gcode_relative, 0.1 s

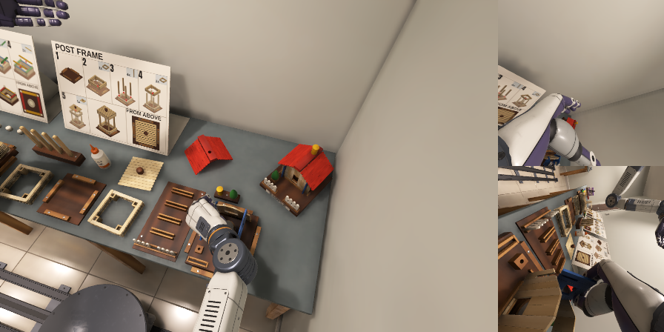R 535 -298 115, 69 25 -68, -18 97 17, 1, tips 15 37 124, 24 52 125, 6 53 125, -10 41 63, -21 39 57. L 547 37 542, 18 -98 1, -93 -17 33, 96, tips 15 12 123, 21 -106 124, 4 -106 125, -13 -107 122, -28 -104 102. Base. Camera 328 -521 766, 49 26 -83, 51 -86 3

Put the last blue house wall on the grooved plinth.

T1 G91 G1 X0.0 Y0.0 Z0.0 A0.0 B0.0 C0.0 S0.0
